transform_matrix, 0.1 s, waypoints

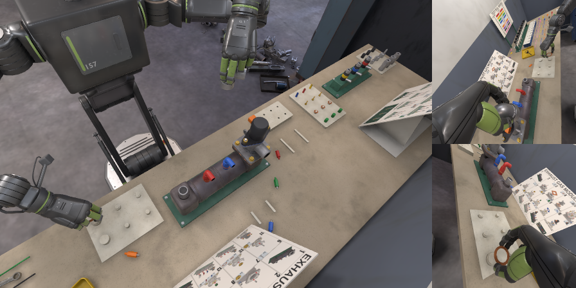R 412 -269 71, 0 0 -100, 71 71 0, 38, tips 15 20 124, 24 72 125, 6 73 125, -10 40 62, -21 40 56. L 421 224 403, 0 0 -100, -71 70 0, 24, tips 16 -26 124, 23 -65 125, 7 -66 125, -10 -43 55, -22 -42 50. Base. Camera 772 -100 821, -40 35 -85, 58 81 6
right matrix: -0.707 0.707 0.001 0.412 0.707 0.707 0.000 -0.269 0.000 0.000 -1.000 0.071; gripper: 0.038; thumb: 0.015 0.020 0.124; index: 0.024 0.072 0.125; middle: 0.006 0.073 0.125; ring: -0.010 0.040 0.062; little: -0.021 0.040 0.056
left matrix: -0.704 -0.711 0.004 0.421 -0.711 0.704 0.002 0.224 -0.004 -0.001 -1.000 0.403; gripper: 0.024; thumb: 0.016 -0.026 0.124; index: 0.023 -0.065 0.125; middle: 0.007 -0.066 0.125; ring: -0.010 -0.043 0.055; little: -0.022 -0.042 0.050
base: 0.000 0.000 0.000

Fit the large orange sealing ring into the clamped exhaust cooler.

right matrix: -0.707 0.707 0.000 0.412 0.707 0.707 0.000 -0.269 0.000 0.000 -1.000 0.108; gripper: 0.023; thumb: 0.015 0.023 0.124; index: 0.023 0.070 0.125; middle: 0.006 0.071 0.125; ring: -0.010 0.041 0.062
left matrix: -0.706 -0.708 0.002 0.421 -0.708 0.706 0.002 0.225 -0.003 0.000 -1.000 0.403; gripper: 0.009; thumb: 0.019 -0.052 0.115; index: 0.022 -0.053 0.121; middle: 0.006 -0.053 0.120; ring: -0.011 -0.042 0.056; little: -0.021 -0.041 0.051
